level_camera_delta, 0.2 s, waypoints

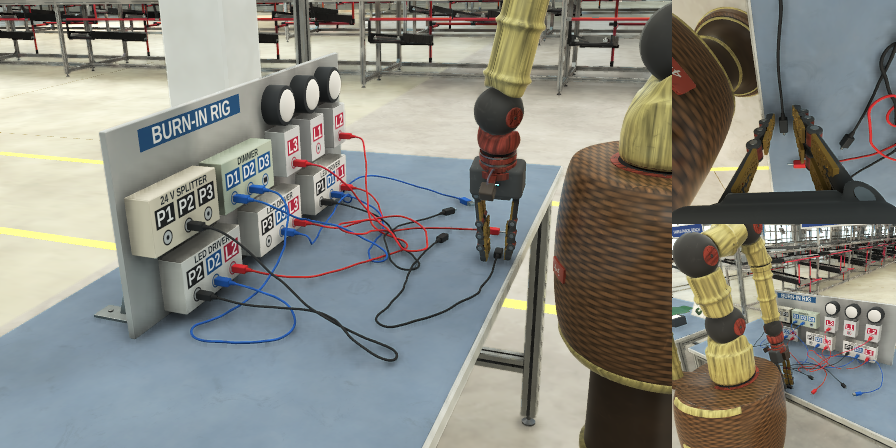R 282 534 1290, 7 98 20, -93 -1 36, 30. Camera 558, -1 35 94, 100 4 0

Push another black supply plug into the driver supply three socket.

R500501500499500500470
